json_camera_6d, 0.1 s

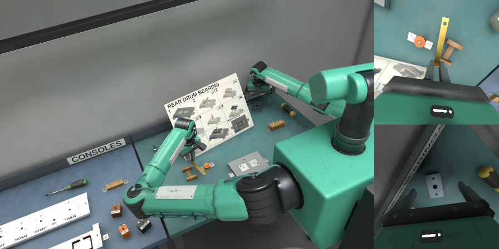R 404 -142 1637, 17 66 73, 93 13 -34, 110. L 18 165 1351, 13 74 66, -80 47 -38, 13. Base. Camera 1074, -12 -74 -66
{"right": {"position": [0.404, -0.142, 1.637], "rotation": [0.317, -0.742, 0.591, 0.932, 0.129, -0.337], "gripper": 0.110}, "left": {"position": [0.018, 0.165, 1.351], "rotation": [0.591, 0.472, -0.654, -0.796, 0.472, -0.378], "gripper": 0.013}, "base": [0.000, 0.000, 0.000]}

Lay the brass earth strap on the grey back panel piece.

{"right": {"position": [0.403, -0.142, 1.637], "rotation": [0.317, -0.742, 0.591, 0.932, 0.129, -0.337], "gripper": 0.110}, "left": {"position": [0.053, 0.163, 1.337], "rotation": [0.843, 0.257, -0.473, -0.520, 0.615, -0.593], "gripper": 0.000}, "base": [0.000, 0.000, 0.000]}
